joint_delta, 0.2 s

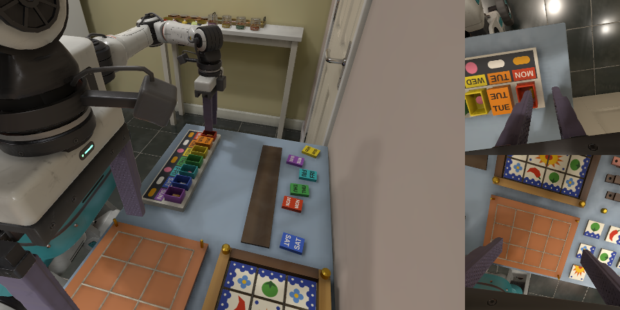R joints 122 52 -83 119 -55 108 -107, 318 -209 224, 0 0 -100, 0 -100 0, 128. L joints 87 88 -78 130 -84 97 36, 315 362 51, 0 -1 -100, 11 99 -1, 32. Torso joints 244. Base. Camera 474 -357 504, -9 78 -62, 99 14 3

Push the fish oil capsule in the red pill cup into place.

L500498500501498503502500 B500500500
